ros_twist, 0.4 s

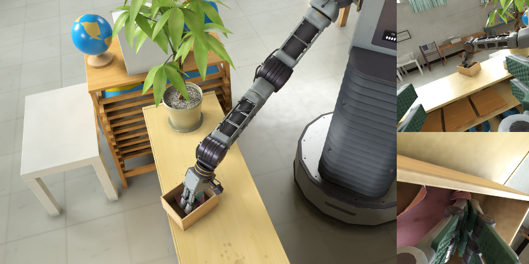R 803 -453 32, 49 -19 -85, 79 -30 53, 2. L 441 94 307, 52 -85 -12, -85 -52 0, 112. Camera 1299 -29 1136, -54 -38 -75, -50 86 -7

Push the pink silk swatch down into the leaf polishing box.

right_twist: {linear: {x: 0.000, y: -0.002, z: 0.000}, angular: {x: 0.00, y: 0.00, z: 0.00}}
right_gripper: {position: 0.014}
left_twist: {linear: {x: 0.000, y: 0.000, z: 0.000}, angular: {x: 0.00, y: 0.00, z: 0.00}}
left_gripper: {position: 0.112}
